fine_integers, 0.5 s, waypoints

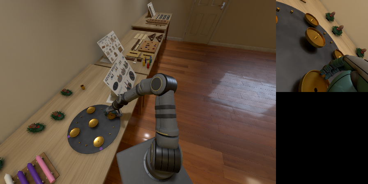R 465 164 52, 0 1 -100, 47 88 0, 61, tips 13 3 105, 18 76 106, 4 76 105. Base. Head -22 48. Camera 13 129 765, 62 -25 -74, -37 -93 0
46532,16390,5181,-7564,-30453,-92,6096,1270,271,10471,1770,7632,10576,384,7622,10537,0,0,0,-3833,8369

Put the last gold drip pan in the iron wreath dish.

46447,16444,4195,-7722,-30392,-66,4637,1470,1871,10372,1764,7037,10653,384,6922,10437,4,0,2,-3750,8379
